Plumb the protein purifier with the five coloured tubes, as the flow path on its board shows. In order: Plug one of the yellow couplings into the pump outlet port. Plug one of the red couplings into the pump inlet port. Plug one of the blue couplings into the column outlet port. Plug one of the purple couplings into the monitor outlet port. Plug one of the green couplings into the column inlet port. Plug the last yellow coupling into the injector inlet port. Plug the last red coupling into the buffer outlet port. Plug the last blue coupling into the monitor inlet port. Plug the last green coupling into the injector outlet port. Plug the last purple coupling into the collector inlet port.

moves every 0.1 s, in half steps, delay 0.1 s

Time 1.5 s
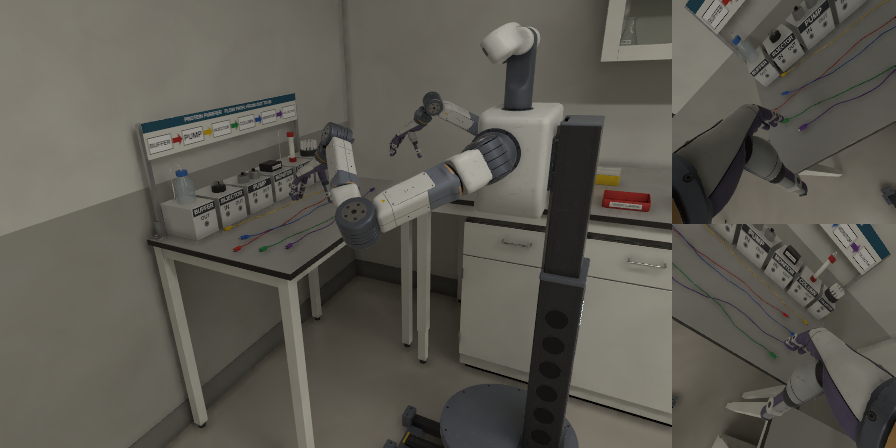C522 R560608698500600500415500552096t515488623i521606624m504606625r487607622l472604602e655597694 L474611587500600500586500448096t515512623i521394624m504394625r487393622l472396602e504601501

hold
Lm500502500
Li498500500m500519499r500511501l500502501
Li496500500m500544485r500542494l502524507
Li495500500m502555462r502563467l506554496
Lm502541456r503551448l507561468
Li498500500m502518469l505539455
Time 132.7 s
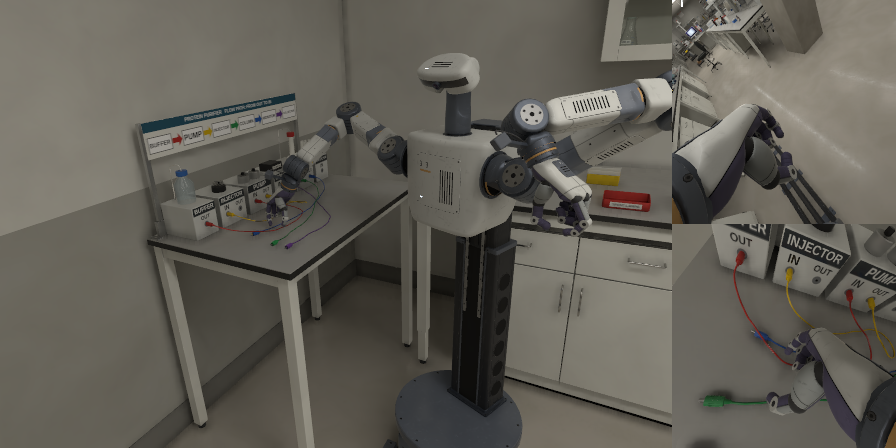C522 R434650635496594468432521570045t515506621i515588622m506544574r490540566l478539560e507568689 L595591446493600495440499580013t517473607i518433608m507456574r490460566l479461560e665538483

R500522500
R500520500
R502512493
R504506478
R504502463
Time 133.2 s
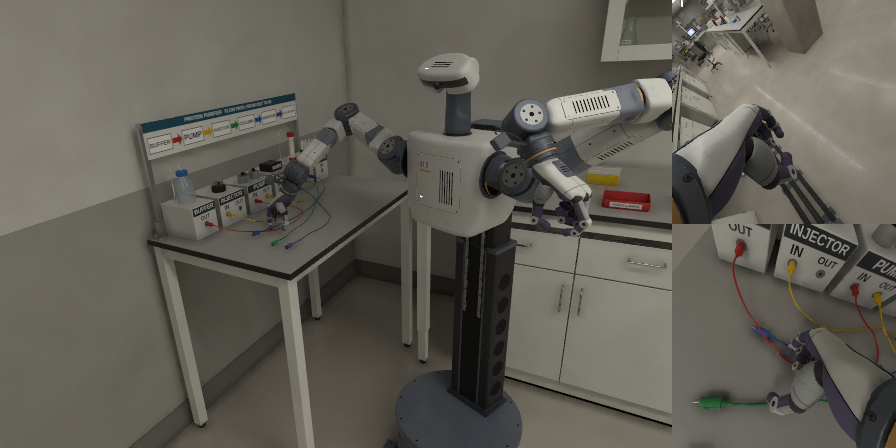C522 R434654635496594467432521570045t515506621i515588622m506544574r490540566l478539560e505569688 L595591446493600495440500580013t517473607i518433608m507456574r490460566l479461560e665538483

R502500456
R495500456
R489500455
R486500458
R484500461
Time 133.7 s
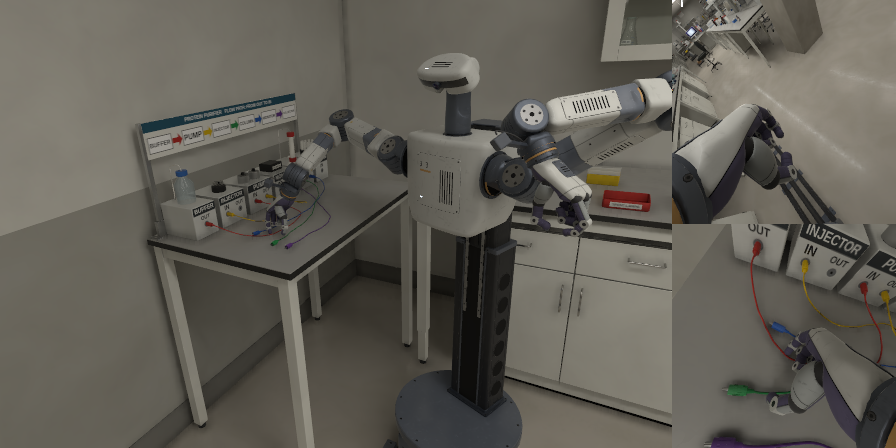C522 R434654626496595468432521570045t515506621i515588622m506544574r490540566l478539560e499575687 L595591446493600495440499580013t517473607i518433608m507456574r490460566l479461560e665538483

R483494478
R485484504
R486472523
R487462529
R492466521
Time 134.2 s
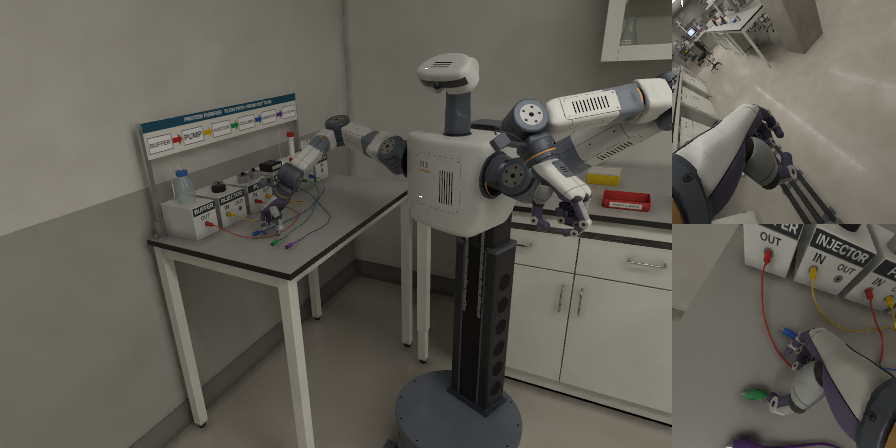C522 R430652623496595468432521570045t515506621i515588622m506544574r490540566l478539560e496578685 L595591446493600495440500580013t517473607i518433608m507456574r490460566l479461560e664538483

R495480512
hold
hold
hold
R497502505501500502500t500502498i500496495
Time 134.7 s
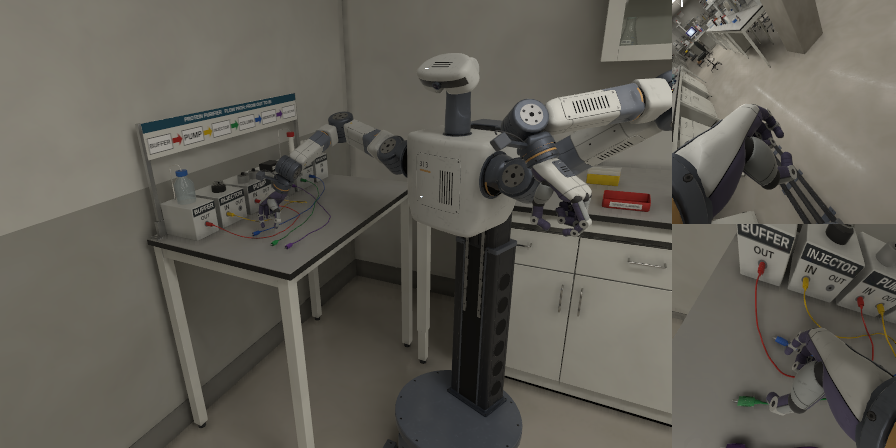C522 R429647625496594468432521570045t515506621i515588622m506544574r490540566l478539560e499575686 L595591446493600495440499580013t517473607i518433608m507456574r490460566l479461560e665538483

R491504511503500503500t501509490i501488485
R483506520506500507500t501512485
R476506526511500509500t501510488i501491492
R473508531512500513500t501508494i501491499
R472508533514500513500i501495500
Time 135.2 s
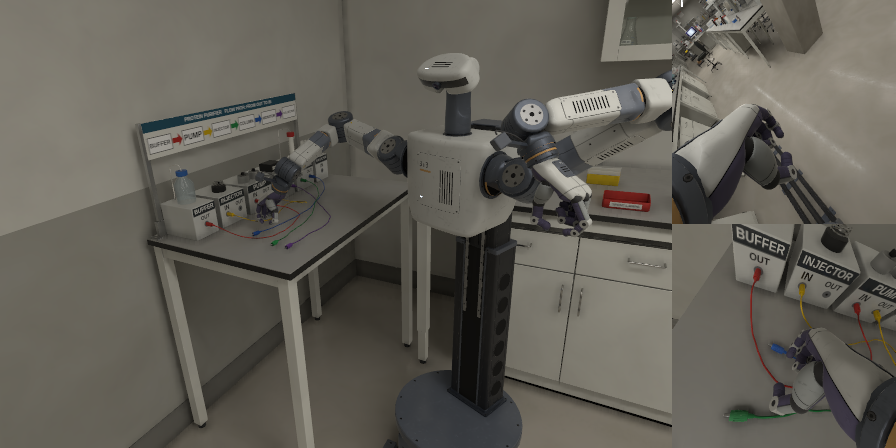C522 R425648630491596472431514571026t516518607i516574608m506544574r490540566l478539560e499575686 L595591446493600495440499580013t517473607i518433608m507456574r490460566l479461560e665538483

R473508535514500513500i501495500
R474508533512500513500i500497500
R480506525509500510500t500501500i500497500
R486504517506500507500t500503500
Rt500504500
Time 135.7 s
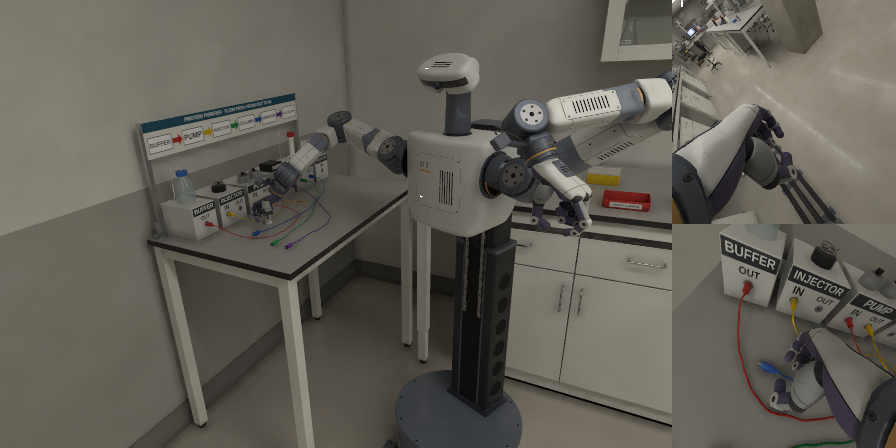C522 R419650637482597481430501572017t517523607i517567608m506544574r490540566l478539560e498575686 L595591446493600495440499580013t517473607i518433608m507456574r490460566l479461560e665538483

Rt500504499i501495498l500501499
R500500500t500502500i500499500l501500500
Rt501506498i501494498m500500499r500500499l501500499
Rt500501500i499502500m500500501r500500501l501500500
R498504499t500499500m500500501
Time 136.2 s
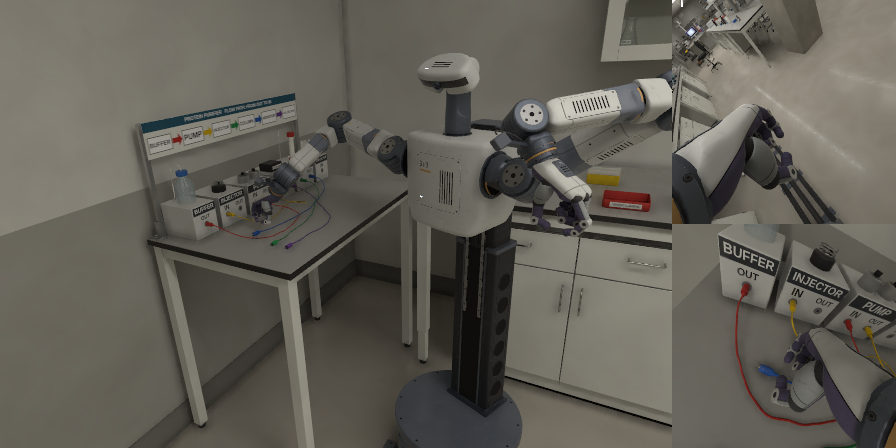C522 R418650638481597482430500572009t517529606i518563607m506544573r490540565l479539559e498575686 L595591446493600495440499580013t517473607i518433608m507456574r490460566l479461560e665538483

R492510494r500500501
R486524487
R482540480
R482548482
R489542491
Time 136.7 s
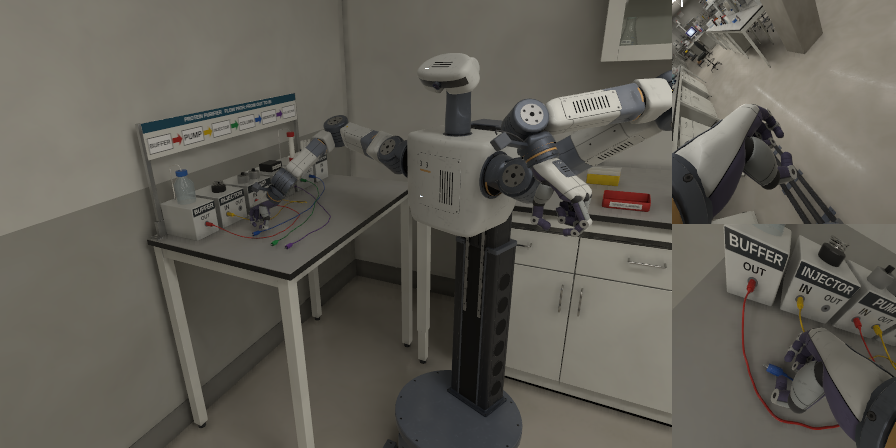C522 R416656635482597482430500572013t517527606i517567607m506544574r490540566l479539559e495579684 L595591446493600495440499580013t517473607i518433608m507456574r490460566l479461560e665538483

R497526497
hold
hold
R500500500
hold
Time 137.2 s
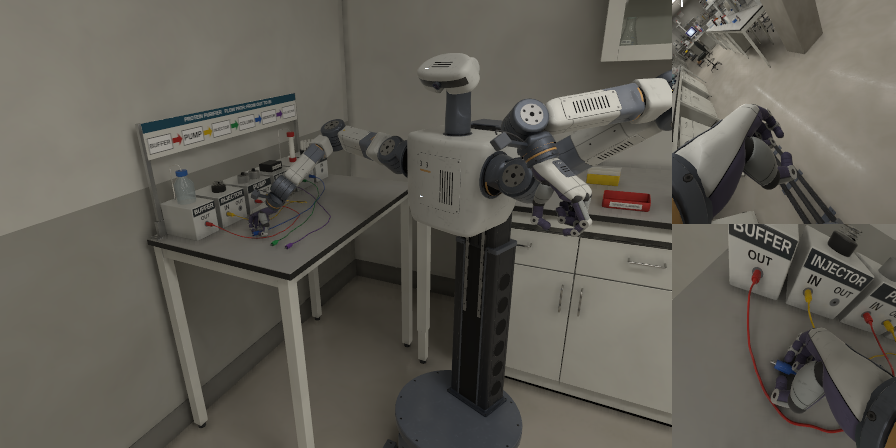C522 R415660634481597482430500572013t517527606i517567607m506544574r490540566l479539559e492582683 L595591446493600495440499580013t517473607i518433608m507456574r490460566l479461560e665538483

Rt500505500i500496500
hold
Ri500495500
Ri501495500
Ri500495500
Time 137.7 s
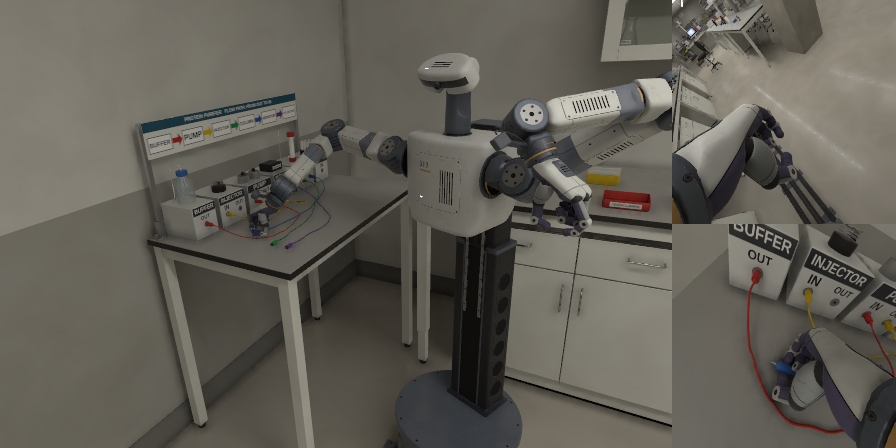C522 R415660634481597482430500572006t517532606i518563608m506543574r490540566l479539559e492582683 L595591446493600495440499580013t517473607i518433608m507456574r490460566l479461560e665538483

Rt501501500i501495500
Rt500503500i500495500
Rt500501500i500499500
Rt501510495i502490494m500500498r500500498l500500499
Rt503521486i505480485m500500497r500500497l500500497
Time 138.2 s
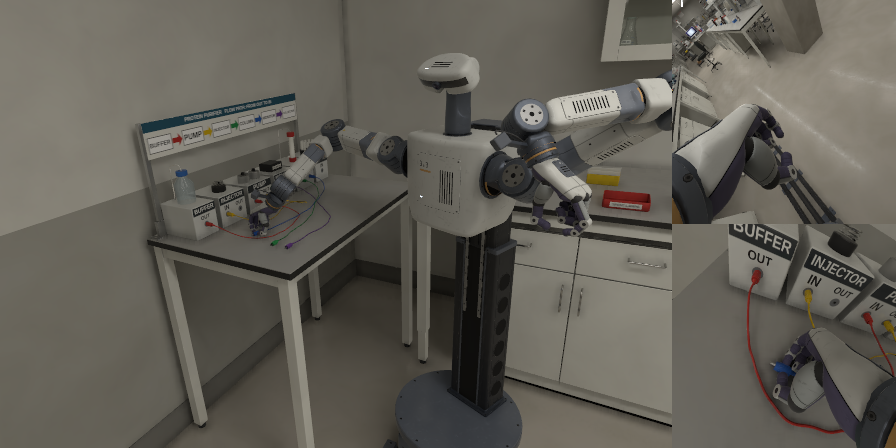C522 R415660634481597482430500572003t517533607i518559608m506543574r490540566l479539559e492582683 L595591446493600495440499580013t517473607i518433608m507456574r490460566l479461560e665538483

R500498500t504528480i506474478m500500497
R500486500i506476480m500500497r500500497l500500497
R500466500t504527481i506474480m500500497r500500497
R500436500500506500500i506474479m500500497l501501498
R502416508500514500500m500500497r500500497l501501498
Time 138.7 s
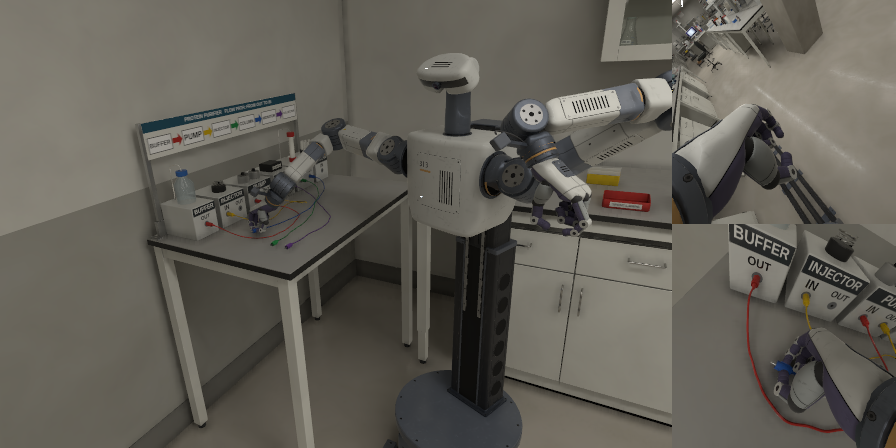C522 R415656634481597482430500572000t518536605i519558607m506543569r490540561l479539555e493581683 L595591446493600495440500580013t517473607i518433608m507456574r490460566l479461560e665538483

R517416543500530500500e529474514
R532432582499546498500m500500497r500500497l500500498e547464524
R546458616499556498500
R549480625499558498500m500500497r499501498l500501498
R550496629501558498500
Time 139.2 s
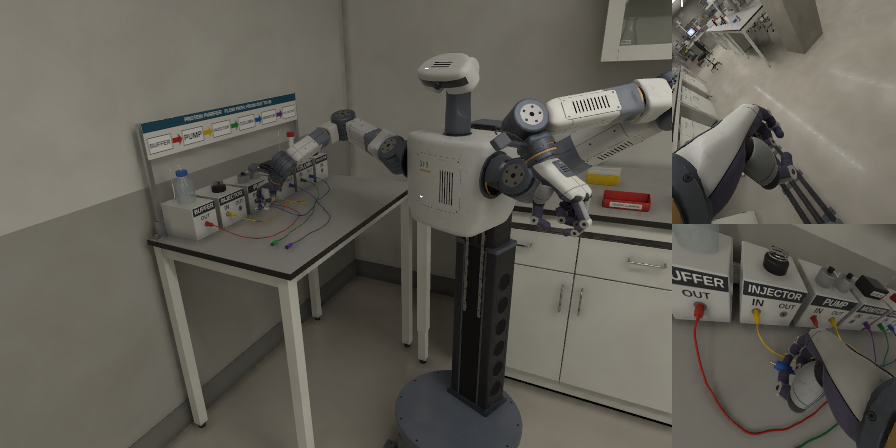C522 R421640651477597488457500590000t518536605i519558607m506544565r491540558l479540553e501574687 L595591446493600495440499580013t517473607i518433608m507456574r490460566l479461560e665538483

R550498629501558498500
R550498629501558498500m500501499r500501499l499501499e547468511
R550498631501558498500e543478511
R549498634501558498500
R549502632501558498500r500502499
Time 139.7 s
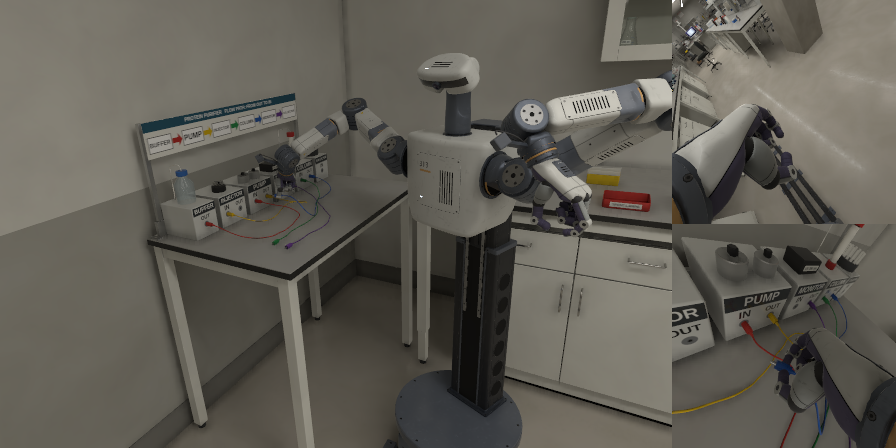C522 R433640682476597500503500600000t518536605i519558607m506544563r490542556l478542551e513565690 L595591446493600495440499580013t517473607i518433608m507456574r490460566l479461560e665538483

R548510630499558498500
R546522624500556500500
R540534611502548499500
R532544591501536498500e492516502
R523540564499522498500
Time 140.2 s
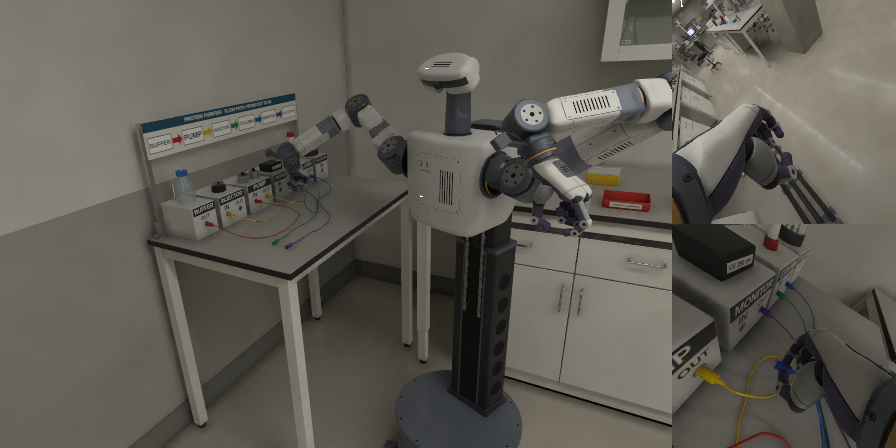C522 R444644712479597511546500589000t518536605i519558607m506544563r490543556l478542551e517562691 L595591446493600495440499580013t517473607i518433608m507456574r490460566l479461560e665538483

R512530542
R506514519
hold
R502500499
hold
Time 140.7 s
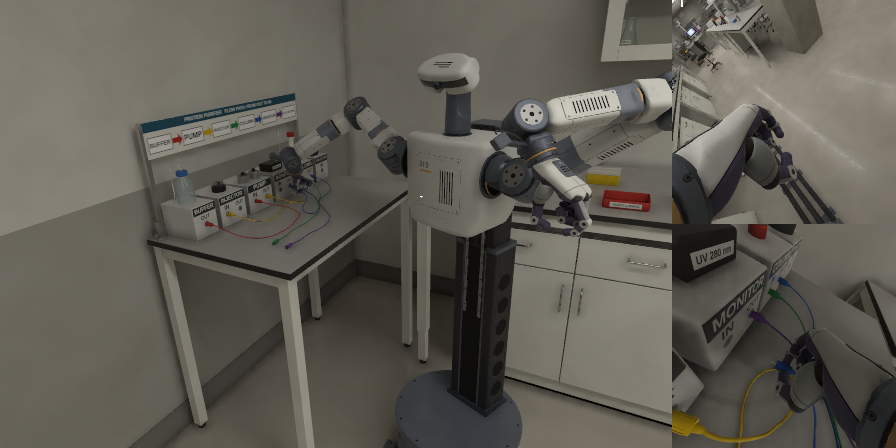C522 R446650720480597512552500585000t518536605i519558607m506544563r490543556l478542551e516564691 L595591446493600495440499580013t517473607i518433608m507456574r490460566l479461560e665539483

hold
hold
R493500504
R486500508502498499500
R475500515502496499500
R465500523500496500500
